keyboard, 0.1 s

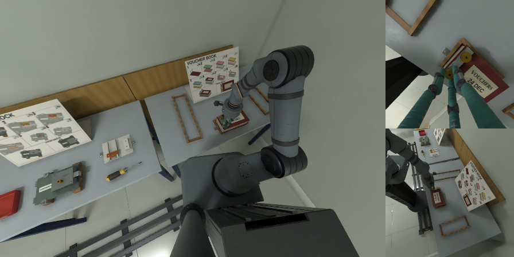R 211 722 419, 0 100 -1, -27 1 96, 23. Base. Camera 805, 0 88 47, 100 0 0

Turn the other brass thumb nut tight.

> e12 x6
